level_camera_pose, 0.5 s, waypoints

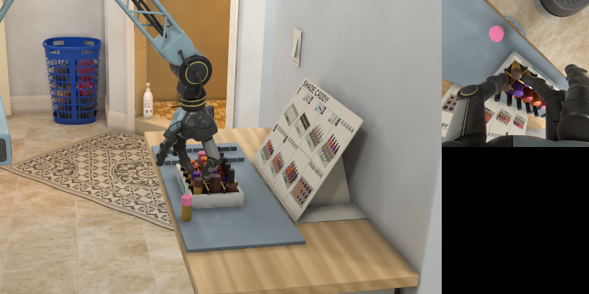R -35 625 1545, 8 98 17, -76 -5 65, 29, tips 0 -27 176, 30 104 171, 0 25 178, -30 107 171. Camera 738, 1 34 94, 100 -4 0
R491656636508598517424495565029t500500500i500500500m500500500r500500500

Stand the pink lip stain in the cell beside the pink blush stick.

R486657617513598513452495587032t500498500i500519486m500502500r500516488
